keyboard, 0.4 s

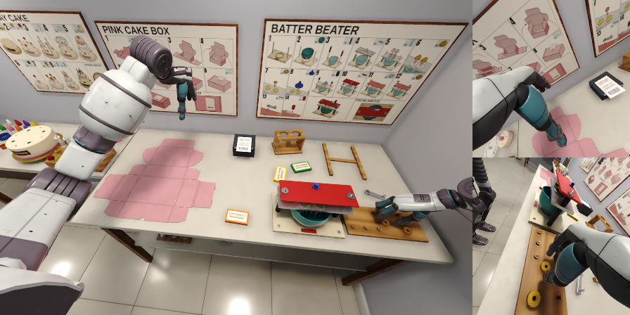R 608 687 317, 0 100 0, -91 0 41, 38, tips 22 29 153, 34 88 155, 9 87 155. L -199 400 665, 0 100 0, -12 0 -99, 119, tips 21 13 152, 30 -130 154, 6 -130 154. Base. Camera 748, 0 73 68, 100 0 0

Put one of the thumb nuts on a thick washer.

R> a1 f4
